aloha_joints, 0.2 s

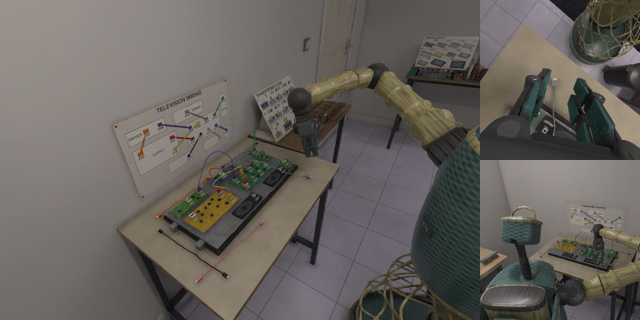R joints 132 74 57 125 117 100 -127, 496 -376 156, -29 3 -96, 8 100 0, 40. Torso joints 517. Base. Camera 584 549 718, 20 -81 -55, -98 -20 -7
[2.309, 1.286, 0.988, 2.174, 2.044, 1.750, -2.208, 0.36, 0.517, 0.000, 0.000, 0.000]

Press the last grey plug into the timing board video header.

[2.181, 1.228, 0.946, 2.096, 2.144, 1.797, -2.242, 0.36, 0.519, 0.000, 0.000, -0.001]
